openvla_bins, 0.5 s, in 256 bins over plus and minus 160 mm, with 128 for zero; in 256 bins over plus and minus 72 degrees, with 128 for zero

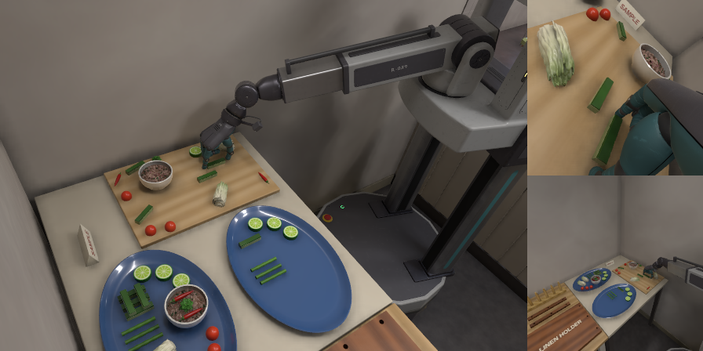R -147 -44 1247, -7 70 71, -82 36 -44, 42, tips 15 5 122, 15 89 122, 7 36 86, -8 32 79, -18 32 70. Base. Camera 879, 9 -71 -70

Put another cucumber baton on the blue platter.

128 128 128 128 128 128 55 128 132 128 128 119 128 128 126 125 128 128 126 129 127 125 128 128 128
